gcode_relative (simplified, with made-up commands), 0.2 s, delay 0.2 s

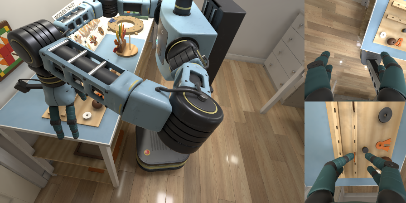R 539 -1 911, -2 -2 -100, -97 26 1, 23, tips 19 -10 131, 19 30 131, -19 38 131, -19 -38 131. L 420 345 1072, 0 0 -100, 0 -100 0, 112, tips 19 66 131, 19 -66 131, -19 -66 131, -19 66 131. Base. Camera 258 643 1468, -13 -64 -75, -99 11 8

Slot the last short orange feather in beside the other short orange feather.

T1 G91 G1 X0.5 Y0.7 Z-0.5 A0.0 B0.0 C0.0 S23.1
T2 G91 G1 X-0.2 Y-0.3 Z0.2
